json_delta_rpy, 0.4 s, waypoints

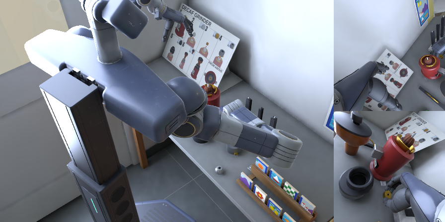R 440 -111 804, -1 0 -100, 73 69 0, 17, tips 15 30 124, 24 62 125, 6 63 125, -10 43 56, -22 42 51. L 516 188 1094, 0 0 -100, -83 56 0, 96, tips 15 12 123, 21 -106 124, 4 -106 125, -13 -107 122, -28 -104 102. Base. Camera -432 -672 1981, 48 50 -72, 65 -75 -8

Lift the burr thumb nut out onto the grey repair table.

{"right": {"position": {"x": 0.0, "y": 0.0, "z": -26.0}, "rotation": {"roll": -0.3, "pitch": -0.2, "yaw": -0.2}, "grip": 0.16, "thumb": {"thumb_x": 0.0, "thumb_y": 0.4, "thumb_z": 0.0}, "index": {"index_x": 0.0, "index_y": 0.1, "index_z": 0.0}, "ring": {"ring_x": -0.3, "ring_y": -0.6, "ring_z": 0.1}, "little": {"little_x": 0.7, "little_y": -0.9, "little_z": 0.7}}, "left": {"position": {"x": 0.2, "y": 0.7, "z": -0.6}}, "base": {"forward": -0.3, "left": 0.5, "turn_left": 0.0}}
